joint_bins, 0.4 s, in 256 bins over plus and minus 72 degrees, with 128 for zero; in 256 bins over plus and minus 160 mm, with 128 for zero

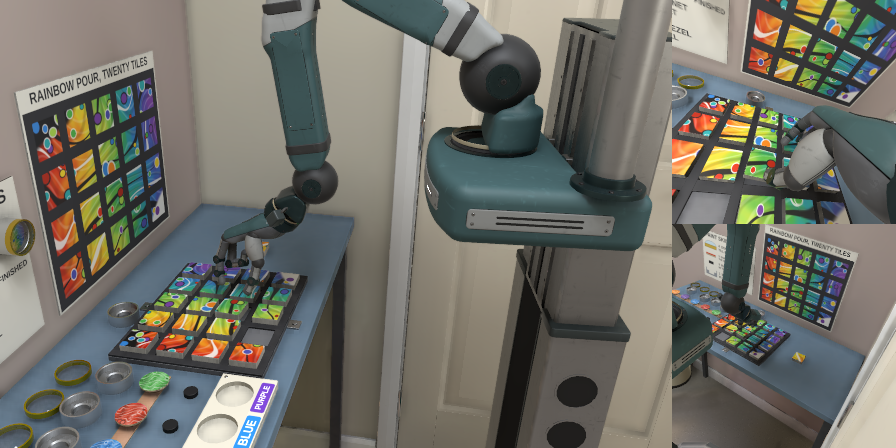R joints 3 54 136 -51 30, 471 9 64, 15 29 -95, 90 -44 0, 27, tips 15 18 124, 15 77 125, 7 44 64. Torso joints 778. Base. Camera 227 899 593, 7 -91 -41, -100 -9 2

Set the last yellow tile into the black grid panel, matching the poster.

152 126 129 124 145 77 128 128 128 128 128 128 127 128 132 128 128 128 128
